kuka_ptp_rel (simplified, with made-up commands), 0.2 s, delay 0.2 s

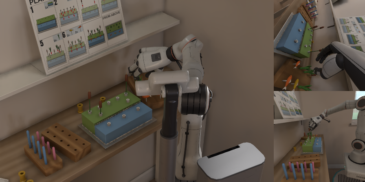R joints 30 -2 103 34 84 -162, 602 -85 166, 62 0 -78, 17 98 13, 29, tips 21 41 177, 33 91 178, 9 92 178, -14 57 94, -30 56 84. Torso joints 301. Base. Camera -924 670 1292, 74 -35 -58, -43 -90 0

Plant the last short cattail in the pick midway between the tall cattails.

PTP_REL {A1 -2.71, A2 3.38, A3 -2.65, A4 0.75, A5 -6.50, A6 5.29}
GRIP(28.2)
